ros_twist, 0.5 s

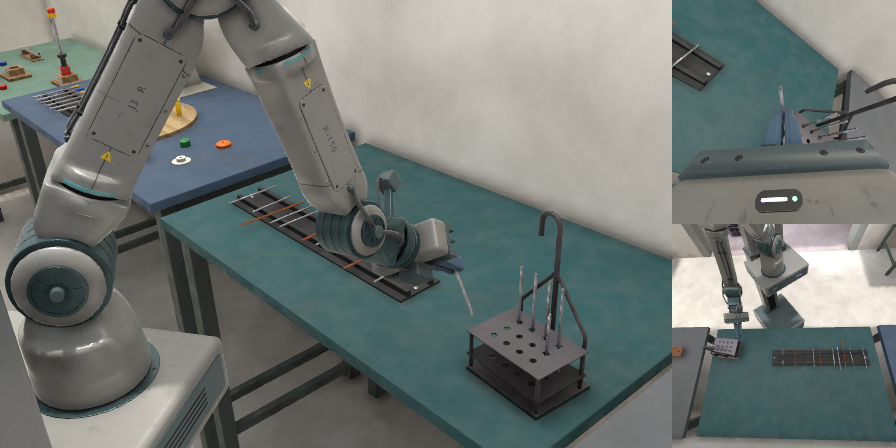R 366 -409 961, 67 -46 -59, -14 -85 51, 3. Base. Camera -561 -548 1522, 84 28 -46, 28 -96 -7

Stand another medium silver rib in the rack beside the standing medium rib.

twist: {linear: {x: -0.097, y: -0.124, z: 0.008}, angular: {x: 0.42, y: -0.83, z: -0.96}}
gripper: {position: 0.000}
cmd_vel: {linear: {x: 0.000, y: 0.000}, angular: {z: 0.000}}
